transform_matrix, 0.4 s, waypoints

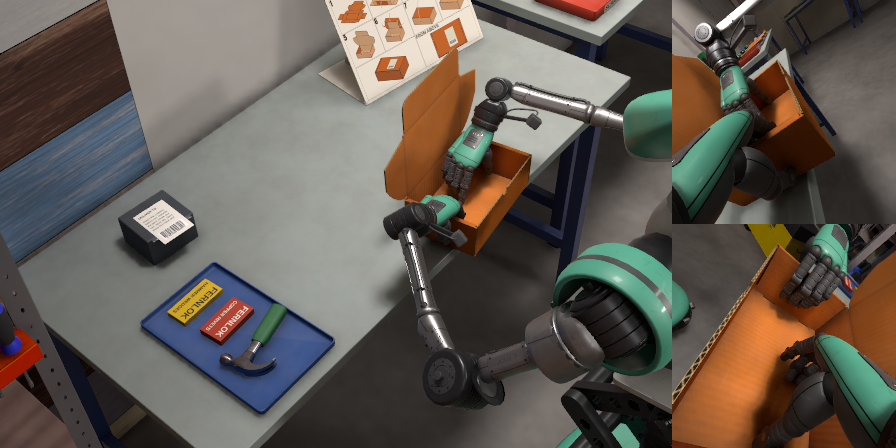R 599 -135 797, 1 1 -100, -8 100 1, 84, tips 17 -18 121, 23 94 127, 5 68 125, -12 68 121, -28 75 109. L 525 20 814, 3 -27 -96, -21 94 -27, 15, tips 15 -34 123, 21 -64 125, 4 -65 124, -12 -67 121, -27 -66 109. Base. Camera -291 1026 2140, 54 -46 -70, -69 -72 -6
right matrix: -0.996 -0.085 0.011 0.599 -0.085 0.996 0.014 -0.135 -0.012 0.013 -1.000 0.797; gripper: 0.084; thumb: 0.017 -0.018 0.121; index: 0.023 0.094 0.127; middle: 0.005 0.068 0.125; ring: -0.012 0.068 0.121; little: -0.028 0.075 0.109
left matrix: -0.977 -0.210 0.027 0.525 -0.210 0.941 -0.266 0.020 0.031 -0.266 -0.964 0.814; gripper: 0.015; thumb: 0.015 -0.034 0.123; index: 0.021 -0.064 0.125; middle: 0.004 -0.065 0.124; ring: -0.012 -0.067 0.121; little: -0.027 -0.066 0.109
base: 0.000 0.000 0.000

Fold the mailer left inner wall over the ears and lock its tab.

right matrix: -0.996 -0.084 -0.001 0.597 -0.084 0.996 -0.017 -0.137 0.002 -0.017 -1.000 0.781; gripper: 0.087; index: 0.022 0.093 0.128; middle: 0.003 0.073 0.129; ring: -0.012 0.069 0.122
left matrix: -0.977 -0.212 0.023 0.526 -0.210 0.940 -0.267 0.021 0.035 -0.266 -0.963 0.813; gripper: 0.000; thumb: 0.019 -0.061 0.112; index: 0.020 -0.045 0.119; middle: 0.004 -0.055 0.121; ring: -0.012 -0.063 0.121; little: -0.027 -0.064 0.108
